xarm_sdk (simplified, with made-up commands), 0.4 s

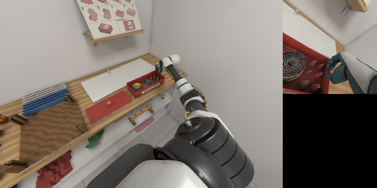R 523 -634 99, 11 -9 -99, 97 -21 13, 12, tips 15 33 124, 23 60 125, 6 60 125, -10 42 64, -21 39 59. Base. Camera 67 -56 608, 51 -43 -75, -63 -78 2
arm.set_servo_cartesian([523.5, -634.2, 98.9, 172.5, 3.8, 77.2])
arm.set_gripper_position(108)
arm.move_thumb(14.8, 33.0, 124.4)
arm.move_index(23.4, 60.5, 124.9)
arm.move_middle(6.1, 59.9, 124.9)
arm.move_ring(-9.7, 41.7, 64.4)
arm.move_little(-21.1, 38.8, 59.5)
base.move(0.0, 0.0, 0.0)

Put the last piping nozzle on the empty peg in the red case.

arm.set_servo_cartesian([523.4, -633.9, 101.3, 172.5, 3.7, 77.2])
arm.set_gripper_position(111)
arm.move_thumb(14.8, 33.1, 124.4)
arm.move_middle(6.0, 59.6, 124.9)
arm.move_ring(-9.9, 40.7, 65.2)
arm.move_little(-20.7, 38.6, 58.7)
base.move(0.6, -0.5, 0.2)
